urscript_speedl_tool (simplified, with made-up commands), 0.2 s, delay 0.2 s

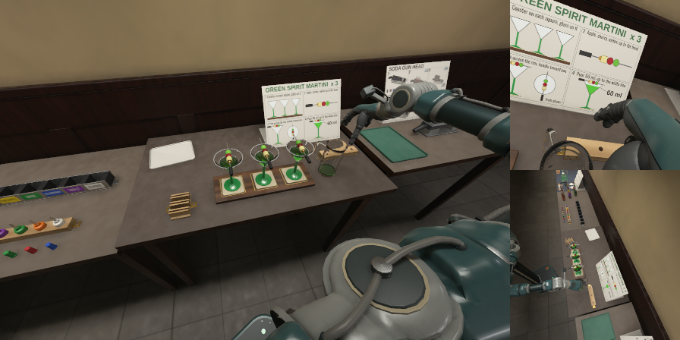R 343 378 564, -26 96 7, 12 -4 99, 96, tips 15 -12 123, 24 106 124, 6 106 126, -10 40 66, -22 39 60. Base. Head -38 46. Camera 1420, 0 72 70, 100 0 0

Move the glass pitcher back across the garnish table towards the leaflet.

speedl(in_tool([0.002, 0.003, 0.001, 0.02, -0.03, -0.01]), a=5)
rq_move(0)
set_thumb([0.000, 0.000, 0.000])
set_index([0.000, 0.000, 0.000])
set_middle([0.000, 0.000, 0.000])
set_ring([0.000, 0.000, 0.000])
set_little([0.000, 0.000, 0.000])
set_base([0.000, 0.000, 0.00])
set_head([0.00, 0.00])
